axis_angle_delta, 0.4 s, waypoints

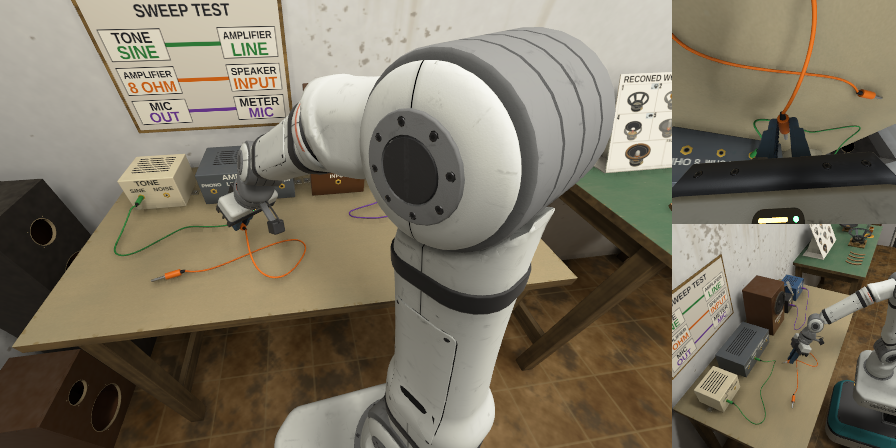R 510 240 897, 37 36 -85, -58 81 10, 14. Base. Camera 4 131 1331, 71 -17 -68, -23 -97 0

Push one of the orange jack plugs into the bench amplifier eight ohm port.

position: 5.7 -7.5 -0.9; rotation: 0.06 0.02 -1.00 31.9; gripper: 0.0
base: 0.0 0.0 0.0
